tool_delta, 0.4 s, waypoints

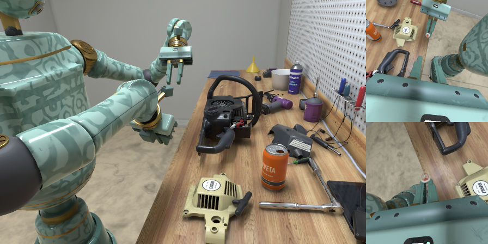R -77 329 618, 16 81 57, 92 9 -39, 7. L -44 202 799, -13 70 -70, -98 -1 18, 24. Camera 475, -3 41 91, 100 6 0

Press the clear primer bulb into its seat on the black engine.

R535491495506517476498 L527502562500500500500
